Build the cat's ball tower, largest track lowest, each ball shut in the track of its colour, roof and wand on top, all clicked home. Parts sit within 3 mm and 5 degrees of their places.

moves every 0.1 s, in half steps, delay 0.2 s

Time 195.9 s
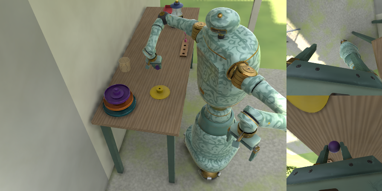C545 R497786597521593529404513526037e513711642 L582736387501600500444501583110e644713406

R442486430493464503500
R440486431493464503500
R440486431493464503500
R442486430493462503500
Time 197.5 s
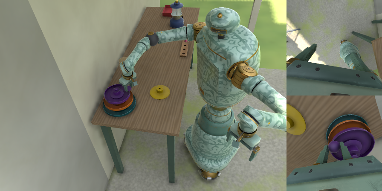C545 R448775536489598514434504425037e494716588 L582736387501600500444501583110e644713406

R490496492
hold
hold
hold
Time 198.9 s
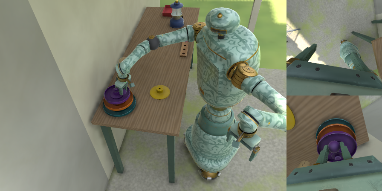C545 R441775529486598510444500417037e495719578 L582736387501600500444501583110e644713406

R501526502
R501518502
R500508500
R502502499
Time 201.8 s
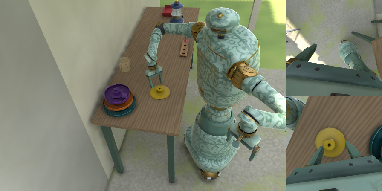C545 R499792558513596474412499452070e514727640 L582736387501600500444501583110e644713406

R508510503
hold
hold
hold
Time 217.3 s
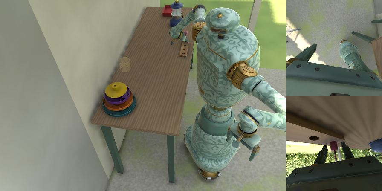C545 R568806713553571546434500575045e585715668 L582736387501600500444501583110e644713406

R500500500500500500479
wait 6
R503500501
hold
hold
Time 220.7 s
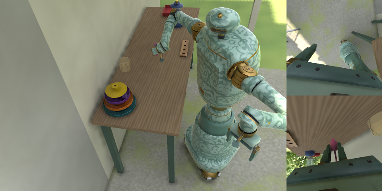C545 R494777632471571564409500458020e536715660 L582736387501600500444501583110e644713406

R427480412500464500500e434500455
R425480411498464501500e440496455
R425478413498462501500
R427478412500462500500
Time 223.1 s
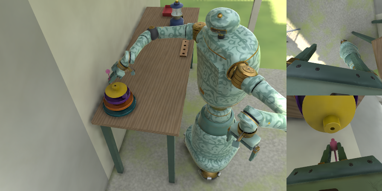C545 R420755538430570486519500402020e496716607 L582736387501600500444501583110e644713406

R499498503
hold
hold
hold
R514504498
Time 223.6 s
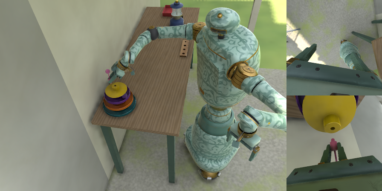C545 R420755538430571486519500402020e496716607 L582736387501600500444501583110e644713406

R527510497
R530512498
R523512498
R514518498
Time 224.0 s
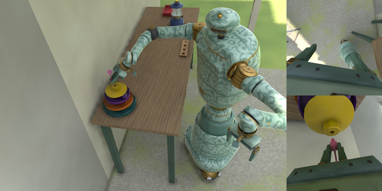C545 R424756537430570486519500402020e496717609 L582736387501600500444501583110e644713406

R506522499
R502520499
R500518500
R501516502
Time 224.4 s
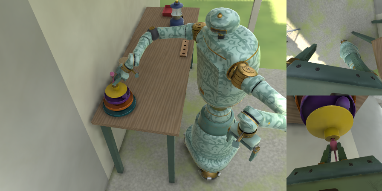C545 R426761537430571486519500402020e496719609 L582736387501600500444501583110e644713406

R501512502
R500508500
hold
hold
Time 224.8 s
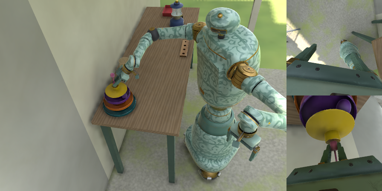C545 R426762537430570486519500402020e497720609 L582736387501600500444501583110e644713406

R500514500
R500520500
R500526500
R500530500
R500530500
hold
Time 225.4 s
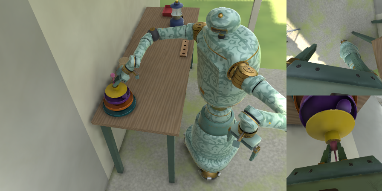C545 R426763537429569486519500402020e497720609 L583736387501600500444501583110e644713406

hold
R500518500501500497500
R500508500
R500502500500500500500
R500498500500500500500
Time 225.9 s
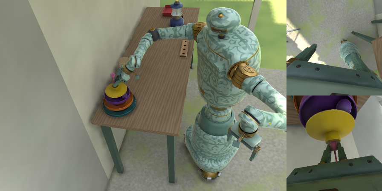C545 R426763537429569486519500402020e497720609 L582736387501600500444501583110e644713406

hold
hold
R502498499500500500525
hold
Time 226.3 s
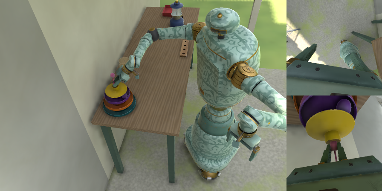C545 R426763537429569486519499402020e497720610 L582736387501600500444501583110e644713406

hold
hold
R503494503
R522476505
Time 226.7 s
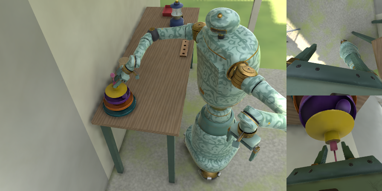C545 R426762537429569486519499402045e497720610 L582736387501600500444501583110e644713406

R544456509e505472526
R560442512
R568434513
R563440513
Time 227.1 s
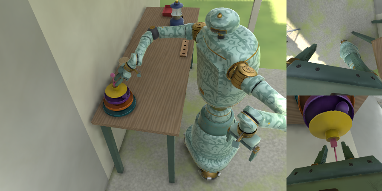C545 R432756538429569486519499402045e498715615 L582736387501600500444501583110e644713406

R551450512
R530470508
R512488503
hold
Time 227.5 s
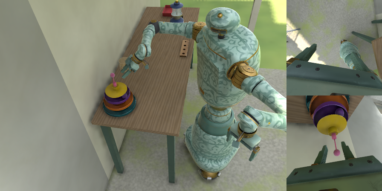C545 R445744541429569486519499402045e499710619 L582736387501600500444501583110e644713406

hold
hold
hold
hold
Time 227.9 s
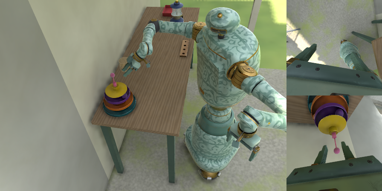C545 R445743541429569486519499402045e499710619 L582736387501600500444501583110e644713406

hold
hold
hold
hold
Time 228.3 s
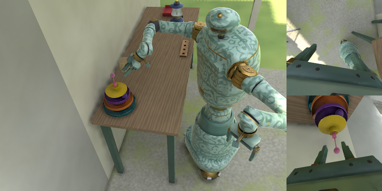C545 R445743541429569486519499402045e499710619 L582736387501600500444501583110e644713406

hold
hold
hold
hold
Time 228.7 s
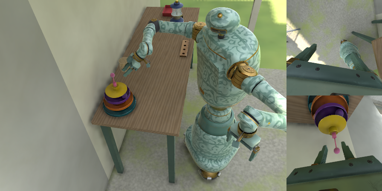C545 R445743541429569486519499402045e499710619 L582736387501600500444501583110e644713406

done
